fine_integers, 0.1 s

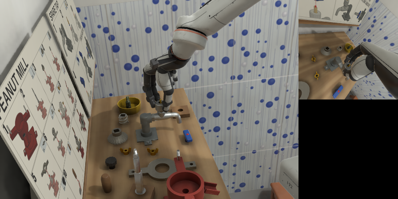R 395 -434 116, 1 1 -100, 31 -95 0, 26, tips 21 44 176, 34 90 178, 9 92 177, -14 61 79, -31 59 72. Base. Camera 654 479 668, -21 -85 -49, -96 28 -9
39495,-43442,11640,-30972,-4878,-125,2596,2068,4370,17624,3358,9035,17806,892,9158,17741,-1420,6088,7923,-3105,5938,7188,0,0,0

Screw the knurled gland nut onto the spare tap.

39506,-43320,11475,-31318,-1066,1,1141,2440,6631,16932,3157,7878,17459,856,7918,17255,-1442,6127,7873,-3040,5918,7242,27,13,5
